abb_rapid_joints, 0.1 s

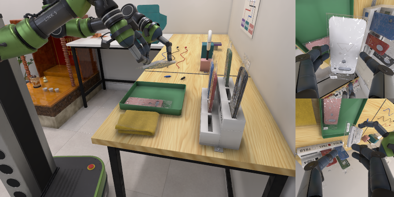R joints -15 -2 121 -19 -92 -71, 537 -91 1031, 50 47 -72, -16 88 45, 34, tips 0 -26 146, 12 25 147, -12 25 147. L joints -10 2 99 40 -44 154, 587 26 970, 25 -44 -86, 82 -38 44, 76, tips 0 47 145, 12 -46 147, -12 -46 147. Torso joints 730. Base. Camera 568 -723 1203, -4 88 -47, 100 2 -4
T_ROB_R: MoveAbsJ [-14.7,-2.2,120.7,-18.7,-91.7,-70.7], vmax, fine, tool0;
T_ROB_R: g_MoveTo 34.2;
T_ROB_R: Set_thumb [0.0,-26.5,145.7];
T_ROB_R: Set_index [11.5,24.8,146.5];
T_ROB_R: Set_middle [-11.5,24.8,146.6];
T_ROB_L: MoveAbsJ [-9.9,2.4,99.4,40.0,-44.4,153.9], vmax, fine, tool0;
T_ROB_L: g_MoveTo 76.0;
T_ROB_L: Set_thumb [0.0,46.8,145.5];
T_ROB_L: Set_index [11.5,-46.3,146.5];
T_ROB_L: Set_middle [-11.5,-46.2,146.5];
Set_torso [729.6];
Set_base [0.0,0.0,0.0];

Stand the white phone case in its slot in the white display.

T_ROB_R: MoveAbsJ [-12.9,-5.2,121.7,-14.8,-92.3,-63.4], vmax, fine, tool0;
T_ROB_R: g_MoveTo 33.9;
T_ROB_R: Set_thumb [0.0,-26.8,145.4];
T_ROB_R: Set_index [11.5,25.1,146.6];
T_ROB_R: Set_middle [-11.5,25.1,146.7];
T_ROB_L: MoveAbsJ [-10.3,0.9,100.2,40.4,-39.3,158.9], vmax, fine, tool0;
T_ROB_L: g_MoveTo 61.1;
T_ROB_L: Set_thumb [0.0,39.5,145.4];
T_ROB_L: Set_index [11.5,-40.4,146.5];
T_ROB_L: Set_middle [-11.5,-40.4,146.5];
Set_base [0.2,0.0,0.0];
